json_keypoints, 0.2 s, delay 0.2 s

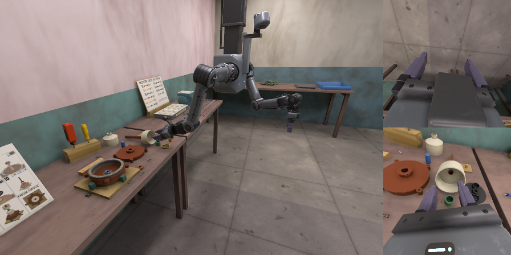R -288 -598 890, -91 -9 -40, -22 93 30, 50. L 462 -44 873, 0 0 -100, 7 -100 0, 94. Base. Camera 461 -1398 1374, -48 79 -38, 86 50 -3
{"right": {"points": [-178.2, -587.8, 938.5, -279.9, -630.8, 879.9, -295.3, -565.9, 900.7]}, "left": {"points": [461.4, -44.2, 992.7, 465.8, -101.2, 872.7, 458.0, 12.5, 872.6]}, "base": [0.0, 0.0, 0.000]}

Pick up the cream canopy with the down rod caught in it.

{"right": {"points": [-187.6, -588.4, 912.2, -300.3, -629.1, 876.9, -305.4, -559.6, 882.3]}, "left": {"points": [461.4, -44.2, 992.7, 465.8, -101.1, 872.7, 458.0, 12.6, 872.6]}, "base": [-0.1, -0.1, 0.000]}
